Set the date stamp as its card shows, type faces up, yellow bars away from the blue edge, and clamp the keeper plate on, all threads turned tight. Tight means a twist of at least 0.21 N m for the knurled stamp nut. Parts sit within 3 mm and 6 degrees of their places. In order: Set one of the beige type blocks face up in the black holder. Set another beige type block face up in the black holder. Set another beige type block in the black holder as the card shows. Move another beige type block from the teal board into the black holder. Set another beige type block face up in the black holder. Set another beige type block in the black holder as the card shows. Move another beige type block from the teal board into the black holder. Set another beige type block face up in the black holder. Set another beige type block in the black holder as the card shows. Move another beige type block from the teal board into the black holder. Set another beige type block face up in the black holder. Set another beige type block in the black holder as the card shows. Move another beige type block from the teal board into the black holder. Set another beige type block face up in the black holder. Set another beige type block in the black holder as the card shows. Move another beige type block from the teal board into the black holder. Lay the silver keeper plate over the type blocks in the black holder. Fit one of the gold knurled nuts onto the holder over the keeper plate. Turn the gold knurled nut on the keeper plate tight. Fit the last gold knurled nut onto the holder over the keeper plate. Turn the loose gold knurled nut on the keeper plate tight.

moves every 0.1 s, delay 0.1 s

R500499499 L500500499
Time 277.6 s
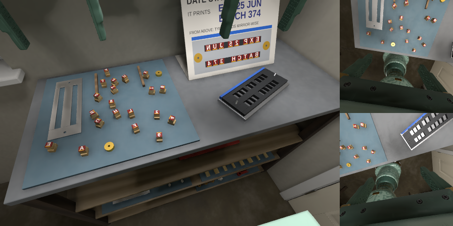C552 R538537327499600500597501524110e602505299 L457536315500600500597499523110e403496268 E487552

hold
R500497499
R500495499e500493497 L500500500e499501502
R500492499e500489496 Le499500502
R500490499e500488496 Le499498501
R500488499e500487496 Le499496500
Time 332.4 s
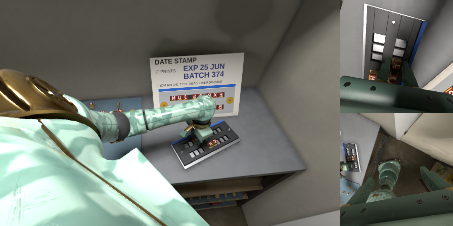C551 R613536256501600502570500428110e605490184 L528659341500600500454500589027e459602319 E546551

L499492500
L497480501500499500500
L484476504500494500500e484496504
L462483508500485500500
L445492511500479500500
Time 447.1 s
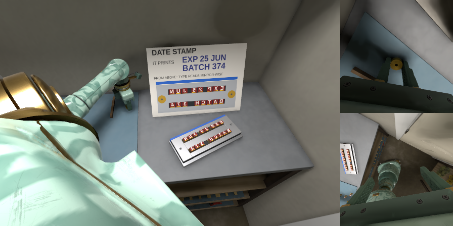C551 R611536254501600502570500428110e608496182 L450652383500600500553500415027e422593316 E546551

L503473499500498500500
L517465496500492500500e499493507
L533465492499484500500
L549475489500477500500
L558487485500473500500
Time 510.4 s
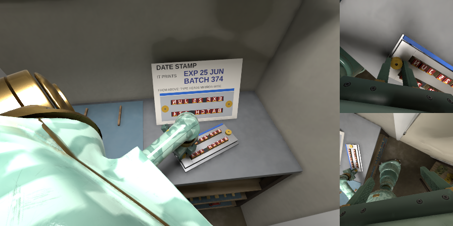C551 R614535257502600503569501428110e607492184 L514666327500600500569500572026e458616280 E546551

L500500500500562500500
L500500501500561500500
L500500501500561500500
L500500501500561500500
L500500501499534500510
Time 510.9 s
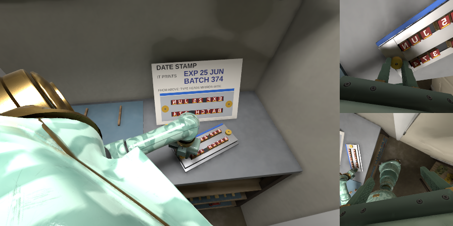C551 R614535257502600503569501428110e607492184 L514666327500600500591500459025e447612298 E546551

L501500500500487500508
L501500500500452500500
L500499499500440500500
L499499500501439500500
L500500500501439500500
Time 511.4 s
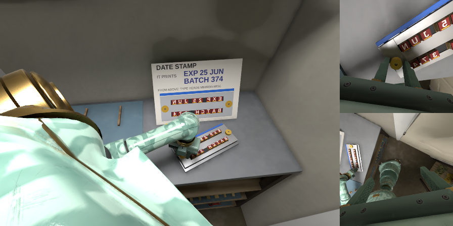C551 R614535257502600503569501428110e607492184 L514666327500600499598500482033e448613295 E546551

L500500500500439500500
L500499500500439501500
L500499500501439501500e527503469
L500500500501439501500e525501473
L500500500501452500500e517499482
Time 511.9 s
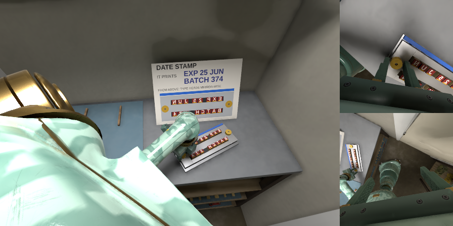C551 R614535257502600503569501428110e607492184 L513666327500600500560500580033e461616277 E546551

L500499500501476500500
hold
L500500500500500500500
L500500500
L500499500500514500467e498501503
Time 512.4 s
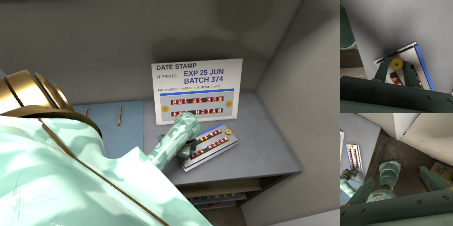C551 R614535257502600503569501428110e607492184 L514666327500600500520500598033e465616272 E546551

L500499500500537500500
L500500500500555500500
L500500500500561500500
L500500500500562500500
L500500500500562500500
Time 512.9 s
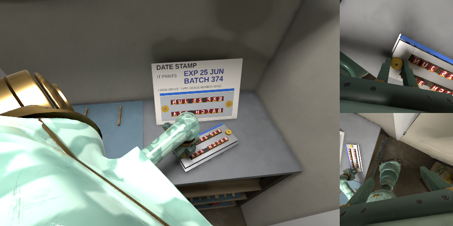C551 R614535257502600503569501428110e607492184 L514666327500600500583500555027e458616280 E546551

L500500500500562500500
L500500500499562500500
L500500500499561500500
L500500500500561500500
L500500500500534500510
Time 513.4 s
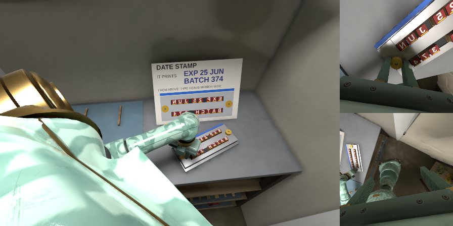C551 R614535257502600503569501428110e607492184 L514666327500600500591500458027e447612297 E546551

L500500500500487500506
L500500500500452500500
L500499499500440500500
L500499499500438500500
L500500500501439500500
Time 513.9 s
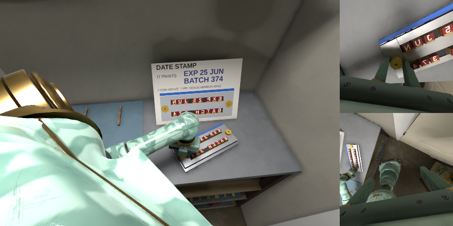C551 R614535257502600503569501428110e607492184 L514666327501600499600499493033e449613293 E546551

L500500500501439501500e521506468
L500500500501439501500
L500499500500439500500
L499500499500439500500e524500474
L499500499501452501500e512499487
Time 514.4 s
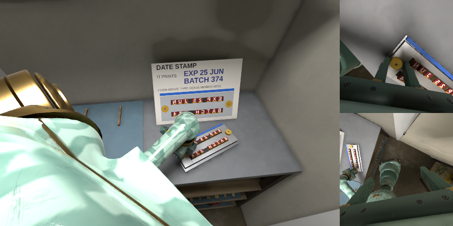C551 R614535257502600503569501428110e607492184 L514666327501600499550500587033e462616276 E546551

L500500500501476501500
hold
hold
hold
hold
L500499500500525500467e495501505
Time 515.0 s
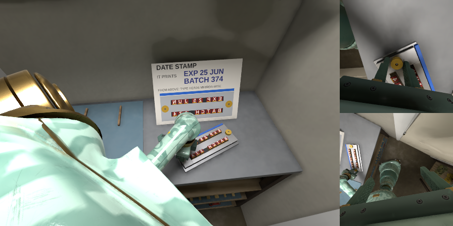C551 R614535257502600503569501428110e607492184 L514666327500600500520500598033e465616273 E546551

L500499500500550500500
L500500500500561500500
L500500500499561499500
L499500500499562500500e473495535
L500500501500561500500
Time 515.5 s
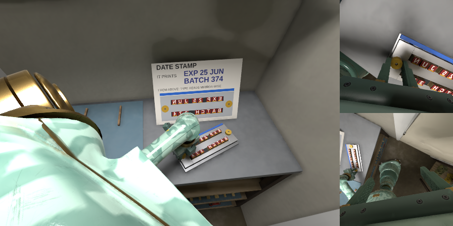C551 R614535257502600503569501428110e607492184 L514666327500600500584500555025e457616282 E546551

L500500501500562500500
L500500501500562500500
L500500501500562500500
L500500501499553500510
L500500501500511500508
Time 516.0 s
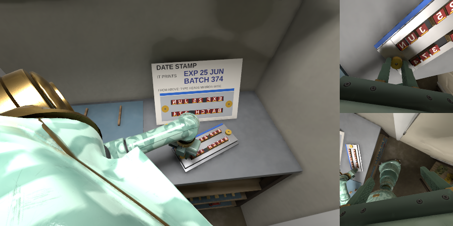C551 R614535257502600503569501428110e607492184 L514666327500600500586500448025e446611299 E546551

L501500500500466500500
L500499498500444500500
L500499499500439500500
L500500500500439500500
L500500500501438500500
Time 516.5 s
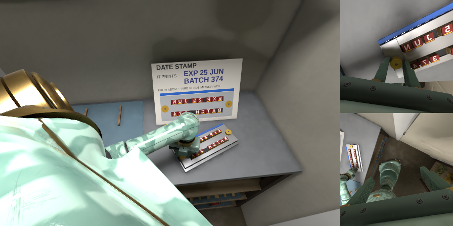C551 R614535257502600503569501428110e607492184 L514666327500600500600500492033e449614293 E546551

L499500500501439501500
L500499500501439501500
L500499500500439501500e528501470
L500500499500443500500e518500481
L500500500501464500500
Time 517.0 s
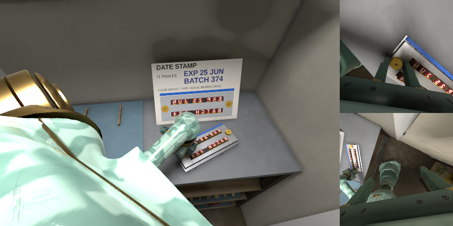C551 R614535257502600503569501428110e607492184 L513666327500600499550500587033e463616275 E546551

L500499500501487500500e500500499
L500499500
hold
L500500500500504500467
L500500500500525500500e497500503
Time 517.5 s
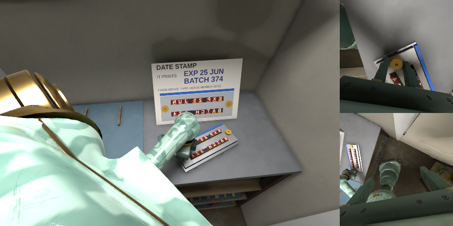C551 R614535257502600503569501428110e607492184 L514666327500600500520500598033e464616273 E546551

L500500500500548500500
L500500500500559500500
L500500500500561500500e472498533
L500500500500562500500
L500500500500562500500
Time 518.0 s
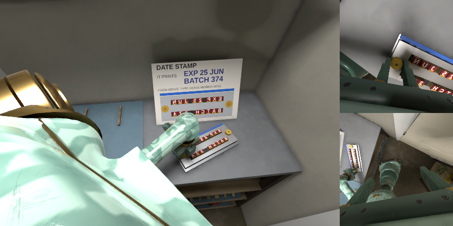C551 R614535257502600503569501428110e607492184 L514666327500600500583500555027e456616282 E546551

L500500500500561500500
L500500500499561500500
L500500500499561500500
L500500500500553500510
L500500500500511500506
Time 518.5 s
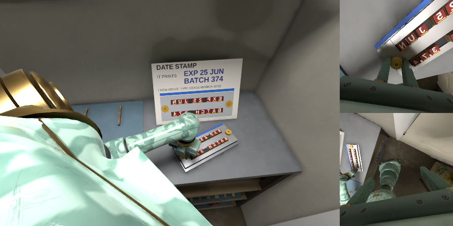C551 R614535257502600503569501428110e607492184 L514666327500600500591500458027e446611299 E546551

L500500500500466500500
L500500499500443500500
L500499500500439500500
L500499500500439500500
L500500500501439500500
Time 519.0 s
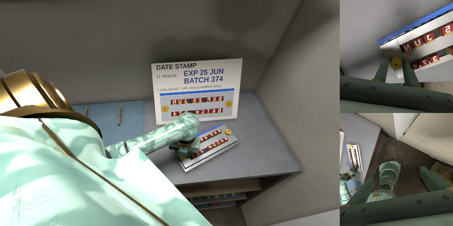C551 R614535257502600503569501428110e607492184 L514666327500600500600500493033e449614293 E546551

L500500499501438501500
L500499500500439501500e525503468
L500499500500439500500
L499500500501443501500e522500477
L499500499501464501500
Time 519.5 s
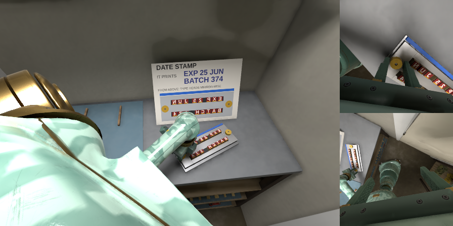C551 R614535257502600503569501428110e607492184 L514666327501600499550500587033e462616276 E546551

L500499500501486500500
hold
hold
L500500500
hold
hold
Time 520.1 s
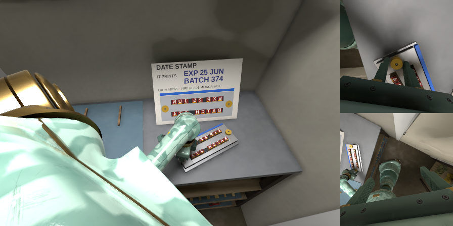C551 R614535257502600503569501428110e606492184 L513666327500600500520500598033e465616272 E546551

L501500500
hold
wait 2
L500499500500525500467e495500506
L500499500500550500500
L499500500500561500500
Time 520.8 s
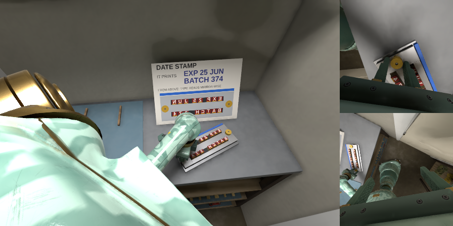C551 R614535257502600503569501428110e607492184 L514666327500600500523500597033e465616273 E546551

L499500501500561500500
L500500501500561500500e474496535
L500500501500561500500
L500500501499561500500
L501500502499562500500
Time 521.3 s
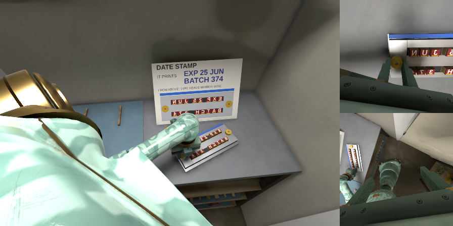C551 R614535257502600503569501428110e607492184 L514666327500600500599500514025e452615289 E546551

L501500502500562500500
L501500502500554500510
L502500501500516500508
L501500500500476500500
L500500499500455499500
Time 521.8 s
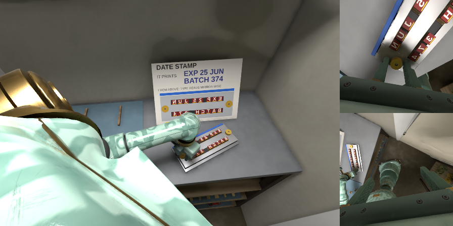C551 R614535257502600503569501428110e607492184 L514666327500600500572500431035e446610301 E546551

L499499500501451500500
L500500500501451500500
L500500500500451500500
L500500500500451500500
L500499499501451501500
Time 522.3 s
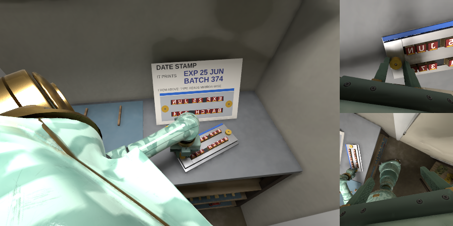C551 R614535257502600503569501428110e607492184 L514666327501600500599499513033e452615289 E546551

L500499499501451501500e520503474
L500499500500454500500
L499500500500471500500
hold
L500500500
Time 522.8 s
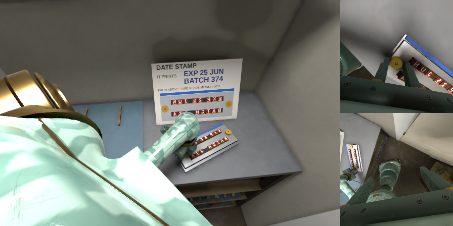C551 R614535257502600503569501428110e607492184 L514666327500600499560500580033e461616277 E546551

hold
L500499500500500500467
hold
hold
hold
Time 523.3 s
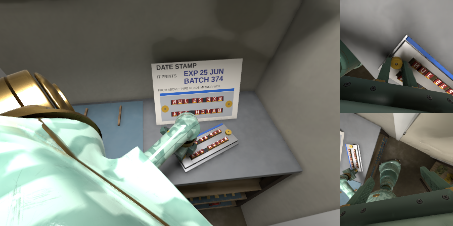C551 R614535257502600503569501428110e607492184 L514666327500600500559500580025e461616276 E546551

L500499500500503500500
L500499500500517500500
L500500500500533500500e483499519
L500500500500541500500
L500500500500542500500
L500500500500542500500
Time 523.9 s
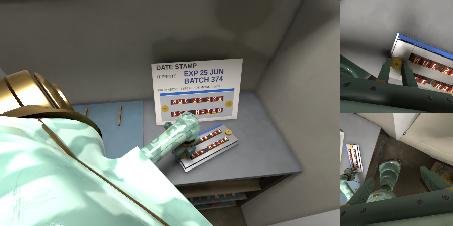C551 R614535257502600503569501428110e607492184 L514666327500600500586500551025e456616283 E546551

L500500500500541500500
L500500500500536500500
L501500500500531500500
L501500500500529500500
L501500500499527500500
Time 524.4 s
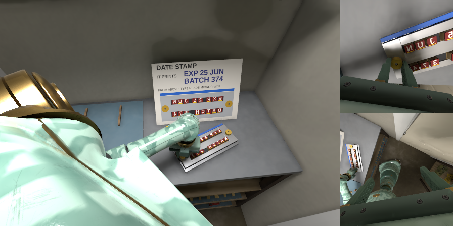C551 R614535257502600503569501428110e607492184 L514666327500600500599500487025e450614293 E546551

L500500500500496500500
hold
hold
hold
hold
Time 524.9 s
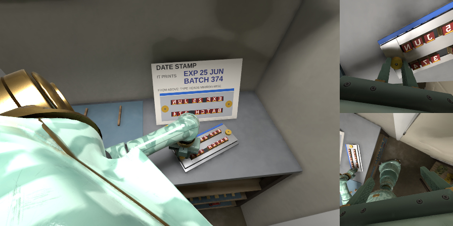C551 R614535257502600503569501428110e607492184 L513666327500600500598500480025e449613294 E546551

L500500500500502500500
L500500500500505500500
L500500500500506500500
hold
hold
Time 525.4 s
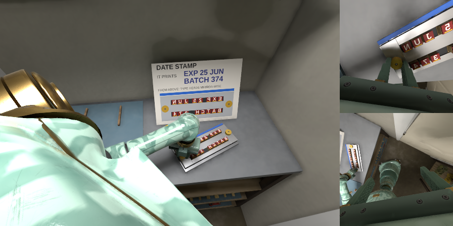C551 R614535257502600503569501428110e607492184 L514666327500600500597500478025e449613294 E546551

L500500500500503500510
L500500500500503500508
hold
hold
L500497500500500500500
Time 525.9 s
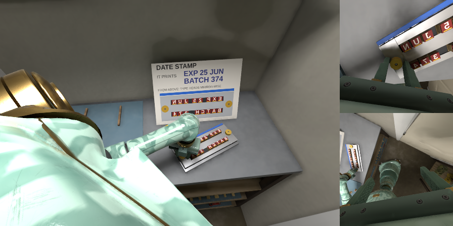C551 R614535257502600503569501428110e607492184 L514666327500600500597500475033e448613294 E546551

L500485500
L500470499500500500517
L498453497
L494443495e499497511
L486450487e477487532
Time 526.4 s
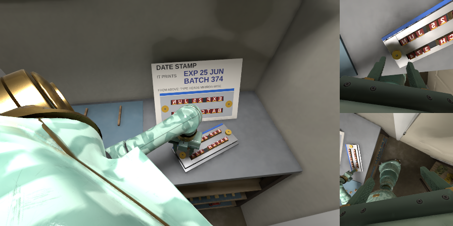C551 R614535257502600503569501428110e607492184 L513651326500600500597500475050e450614293 E546551

L477465480500500500500e461477542
L475482477e462478531
L479494480e471484516
L488500487e484492506
hold
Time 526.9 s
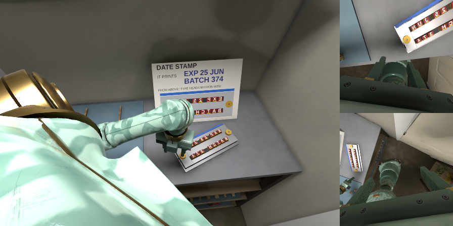C551 R614535257502600503569501428110e607492184 L504638317501600501597500475050e435605307 E546551

hold
L500500501499500500500
hold
hold
hold
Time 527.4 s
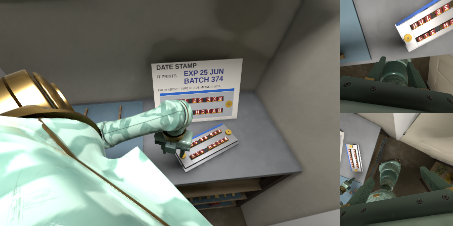C551 R614535257502600503569501428110e607492184 L503639316500600500597500475050e434605307 E546551

hold
hold
hold
hold
hold
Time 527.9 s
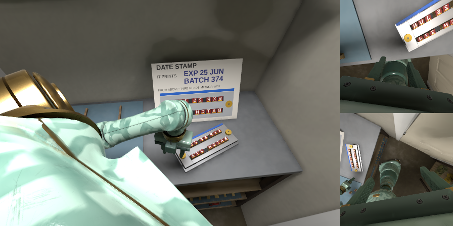C551 R614535257502600503569501428110e607492184 L503639316500600500597500475050e434605307 E546551

hold
hold
hold
hold
hold
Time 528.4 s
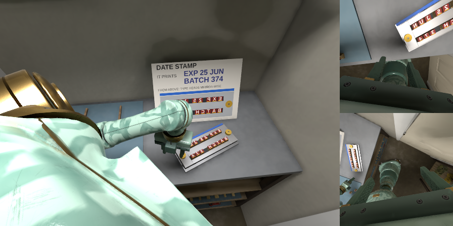C551 R614535257502600503569501428110e607492184 L503639316500600500597500475050e434605307 E546551

done
